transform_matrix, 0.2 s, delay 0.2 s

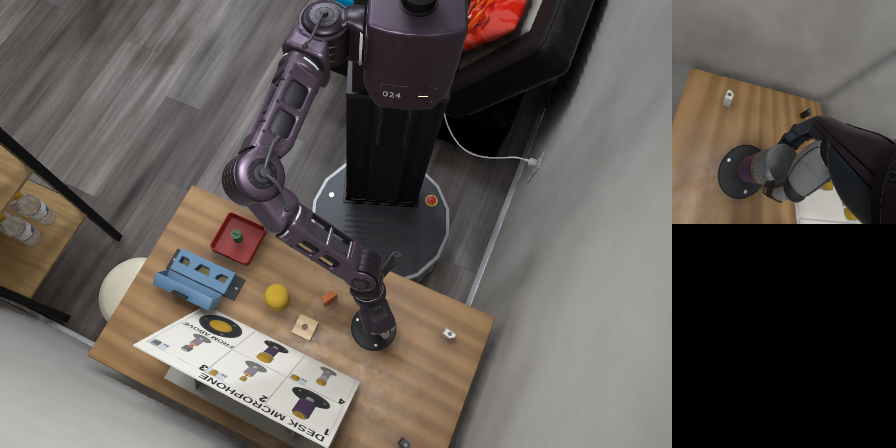R 512 -27 948, -19 -11 -98, 84 49 -22, 40, tips 12 11 104, 20 64 105, 5 64 105, -8 36 47, -19 35 43. Base. Camera 751 -81 2092, -36 -4 -93, -7 100 -2
matrix: -0.504 0.842 -0.191 0.512 0.864 0.492 -0.109 -0.027 0.002 -0.220 -0.975 0.948; gripper: 0.040; thumb: 0.012 0.011 0.104; index: 0.020 0.064 0.105; middle: 0.005 0.064 0.105; ring: -0.008 0.036 0.047; little: -0.019 0.035 0.043
base: 0.000 0.000 0.000

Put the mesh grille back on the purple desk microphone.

matrix: 0.053 0.973 -0.224 0.512 0.999 -0.051 0.013 -0.029 0.001 -0.225 -0.974 0.948; gripper: 0.026; thumb: 0.014 0.030 0.101; index: 0.019 0.055 0.103; middle: 0.005 0.054 0.103; ring: -0.009 0.036 0.047; little: -0.018 0.034 0.043
